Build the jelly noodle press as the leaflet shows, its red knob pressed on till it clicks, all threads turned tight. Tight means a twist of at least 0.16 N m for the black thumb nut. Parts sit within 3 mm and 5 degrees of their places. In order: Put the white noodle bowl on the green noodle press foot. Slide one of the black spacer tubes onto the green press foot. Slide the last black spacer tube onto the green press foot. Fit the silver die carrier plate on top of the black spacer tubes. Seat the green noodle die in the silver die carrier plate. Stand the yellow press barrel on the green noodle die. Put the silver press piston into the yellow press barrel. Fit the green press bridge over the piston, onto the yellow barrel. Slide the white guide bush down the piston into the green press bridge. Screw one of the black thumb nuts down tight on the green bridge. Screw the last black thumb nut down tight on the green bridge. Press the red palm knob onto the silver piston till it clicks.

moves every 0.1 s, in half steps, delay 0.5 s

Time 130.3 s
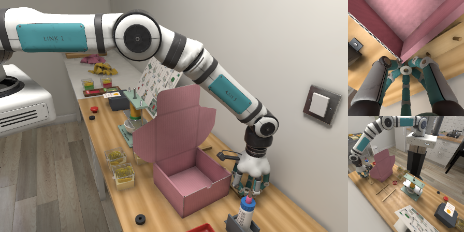C528 R564648401500600500590500544026t500479647i520494647m513518647r488517647l481494647e480527394

R496410499t500512494
R498386500r509486491
R498374500t500513493i484506490m490485490r509485490l517506490
R496372501t500515491i481506488m489483488r511483488l519507487
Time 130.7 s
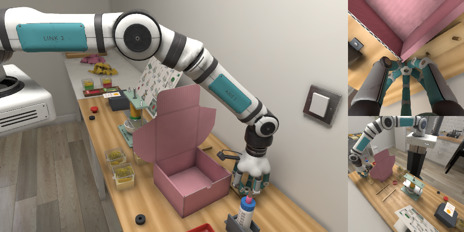C528 R564647401500600500590500544022t500481646i517494645m511516646r489515645l483494645e480527394

R493372507t500517490i479507486m487481486r512481486l522508485
R489376520i478507485m487480485r513480485l523509485
R480390545t500517490l522508485
R468408573
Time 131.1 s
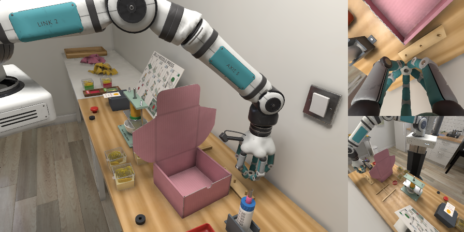C528 R564627401501600500590500544022t500481646i517494645m511516646r489515646l483494646e478513394

R459436595t500515492i481506488m489482488r511483488l519508488
R455460608t500512494i485505491m492485491r508487491l515507491
R452478614
R450484616r508486491
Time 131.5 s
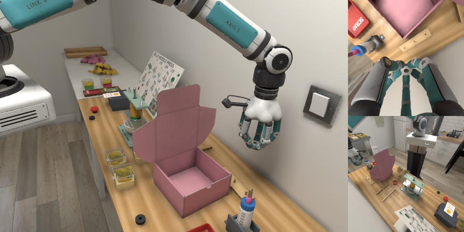C528 R563600404501600500590500543021t500482646i517494645m511516645r489515645l484494645e471495394

R446488615t500512493i485505491
R442488612502498500500
R437486606
R428486602
